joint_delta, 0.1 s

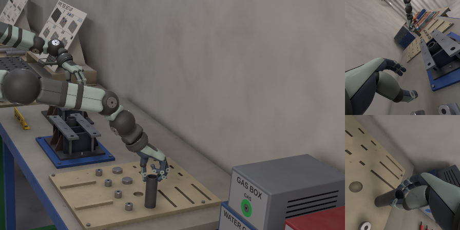R joints 128 70 33 73 38 -4 -65, 530 -571 958, 0 0 -100, 95 -31 0, 26, tips 14 21 107, 19 60 105, 3 59 104, -8 34 55. L joints 105 24 36 54 -26 -52 -70, 634 104 1020, 7 -34 -94, -19 92 -34, 50, tips 13 -8 104, 20 -71 105, 5 -71 106, -8 -34 55. Torso joints 761. Base. Camera -308 -1729 1645, 58 75 -33, 80 -59 7

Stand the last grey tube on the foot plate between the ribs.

R500500500500498501500485t499523495i499490497m501491496r500500500 L499499501498500499500500t500500500i500500500m500500500r500500499 B500500500
